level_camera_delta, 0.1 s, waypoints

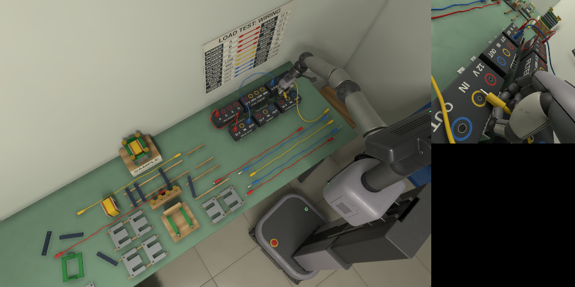R 355 1285 825, 4 99 -13, -89 -3 -46, 3, tips 14 27 91, 15 49 92, 5 36 62, -8 34 55. Base. Camera 1329, 1 92 40, 100 -1 0

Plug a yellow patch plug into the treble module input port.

R500501500500500500497t502507496i501493495m500500497r500500497 B500500500
